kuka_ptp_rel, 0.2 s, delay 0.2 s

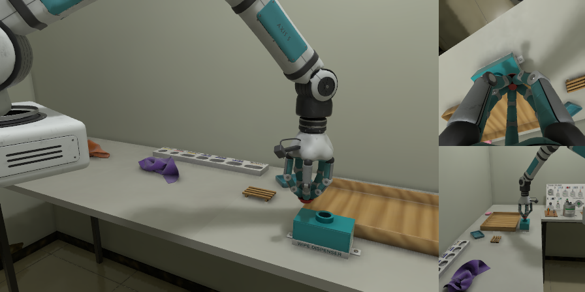R joints 22 50 87 1 43 -52, 617 -227 130, 0 1 -100, 88 48 0, 12, tips 0 -14 146, 15 -5 145, 9 12 146, -8 11 144, -12 -3 146. Torso joints 767. Camera -15 -632 453, 63 72 -28, 75 -66 -1

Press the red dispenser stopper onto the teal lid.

PTP_REL {A1 0.63, A2 1.98, A3 -2.54, A4 0.00, A5 0.56, A6 -0.63}
GRIP(0.0)
